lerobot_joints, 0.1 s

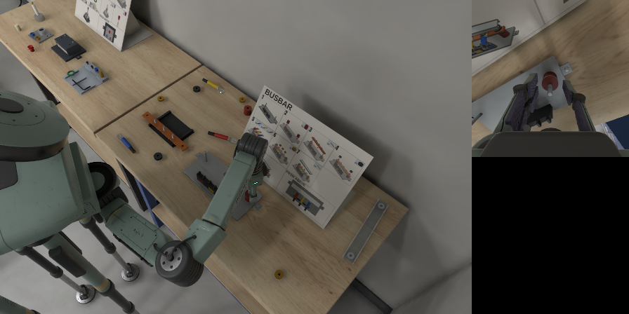R joints 72 103 -75 107 -73 100 -131, 663 -128 57, 0 0 -100, -17 -98 0, 46. Torso joints 578. Base. Camera 368 -636 1086, 25 52 -82, 90 -43 0
{"j1.pos": 71.9, "j2.pos": 103.2, "j3.pos": -74.6, "j4.pos": 107.1, "j5.pos": -72.6, "j6.pos": 100.4, "j7.pos": -131.5, "grip.pos": 38, "t1.pos": 577.9, "forward.pos": 0.0, "left.pos": 0.0, "turn_left.pos": 0.0}

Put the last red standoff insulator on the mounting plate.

{"j1.pos": 69.6, "j2.pos": 106.5, "j3.pos": -71.1, "j4.pos": 105.4, "j5.pos": -68.6, "j6.pos": 103.0, "j7.pos": -129.5, "grip.pos": 38, "t1.pos": 577.9, "forward.pos": -0.2, "left.pos": 0.0, "turn_left.pos": 0.0}
